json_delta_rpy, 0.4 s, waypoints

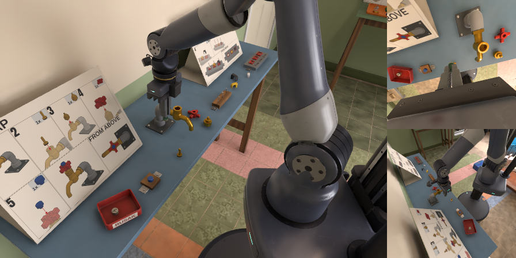R 404 -269 165, 0 0 -100, -50 -86 0, 6. Camera 352 394 686, -4 -75 -66, -100 1 6

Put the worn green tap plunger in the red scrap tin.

{"arm": {"position": {"x": 56.2, "y": 141.9, "z": -23.7}, "rotation": {"roll": 0.3, "pitch": -0.2, "yaw": 0.0}, "grip": 0.00}}
